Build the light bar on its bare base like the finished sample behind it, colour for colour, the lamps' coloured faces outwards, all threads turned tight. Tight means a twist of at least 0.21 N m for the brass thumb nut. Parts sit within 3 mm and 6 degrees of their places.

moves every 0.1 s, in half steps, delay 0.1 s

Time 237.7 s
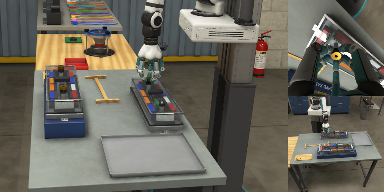C520 R513659738500600500510500401034t500475647i523492646m515520646r485520647l477492647e534498754

R501498502500394500500
R501498502498392501500
R502498504498392501500
R502498504500392500500
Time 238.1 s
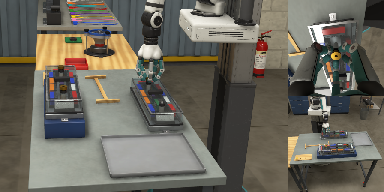C520 R513659738500600500572500430034t500475647i523492646m515520646r485520647l477492647e534498754

R501498502500392500500
R503498501500394500500
R501498502501394502500
R501498502501400502500
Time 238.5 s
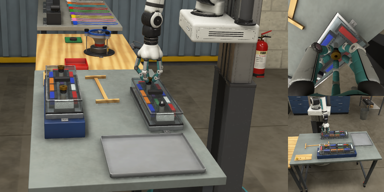C520 R513659738500600500599500513034t500475647i523492646m515520646r485520647l477492647e534498754

R501500502500436500500
hold
hold
R503498503
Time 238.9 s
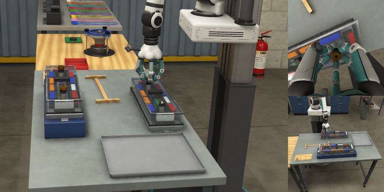C520 R513659738500600501591500540034t500475647i523492646m515520646r485520647l477492647e534498754

Rt500502500i499500500m499499500r501498500l502501500
R501498502498502501500t500505500i496501500m498496500r503496500l505502500
R501498502498504501500t500505500r503496500
R501498502500506500500t500505500i495502500m497496500r503496500l505502500
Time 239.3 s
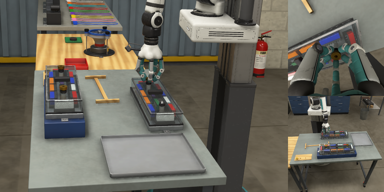C520 R513659738500600500592500539028t500479647i522493647m514518646r487518647l479493647e534498754

R503498501500512500500i496502500m497496500r502497500l501500500
R503500501500546500500t500503498i496501498m497497498r503496497l506502497
R502500504500584500500t500507496i491503495m494493495r506491494l511503494
R502500504500602500500t500508495i490503494m493492494r506491494l512504493
